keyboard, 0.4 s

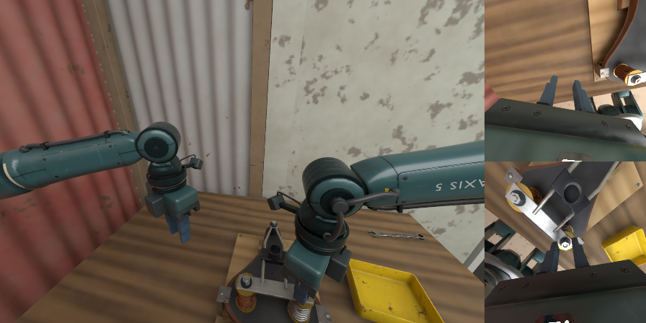R 110 322 186, 0 100 1, 65 0 76, 25. L -140 293 283, 1 100 0, 80 -1 -60, 31. Base. Camera 467, 0 40 92, 100 0 0

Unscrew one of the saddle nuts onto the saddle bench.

R> e49 j1
